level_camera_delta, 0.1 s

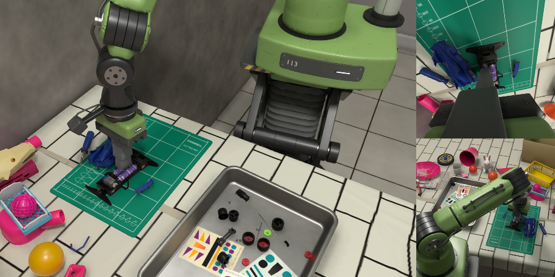R -172 599 563, -7 99 -9, 80 0 -61, 0. Camera 630, 1 69 73, 100 -1 0

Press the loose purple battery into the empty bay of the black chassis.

R501510501504500497500
